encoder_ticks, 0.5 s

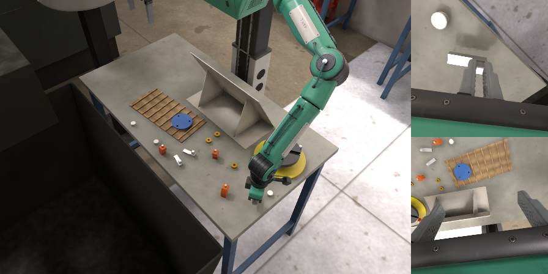R joints 90 16 -69 102 -85 111 -93, 502 6 1400, 0 0 -100, 0 -100 0, 110. L joints 56 67 -98 67 93 -49 -59, 494 636 916, 0 0 -100, 85 52 0, 11. Torso joints 911. Base. Camera 1043 1001 2023, -42 -50 -76, -76 65 -1
3072,2229,1265,3213,1077,3308,993,110,2686,2814,933,2813,3108,1495,1381,11,911,0,0,2048

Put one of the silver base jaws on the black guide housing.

3072,2229,1265,3212,1077,3307,992,110,2713,2987,939,3108,2989,1458,1364,0,911,0,0,2048
